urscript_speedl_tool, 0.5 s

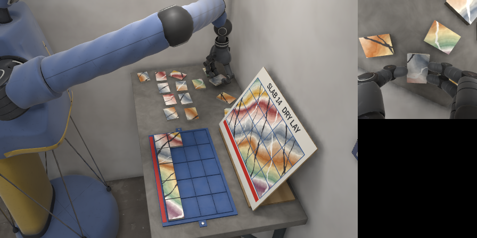R 175 936 1332, 0 100 1, -61 -1 79, 41, tips 0 -32 159, 15 31 160, -15 32 160. Base. Camera 1810, -1 66 75, 100 1 0

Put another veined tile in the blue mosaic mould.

speedl(in_tool([0.197, -0.113, -0.030, 0.00, 0.00, -0.41]), a=5)
rq_move(211)
set_thumb([0.000, 0.000, 0.000])
set_index([0.000, 0.000, 0.000])
set_middle([0.000, 0.000, 0.000])
set_base([0.000, 0.000, 0.000])
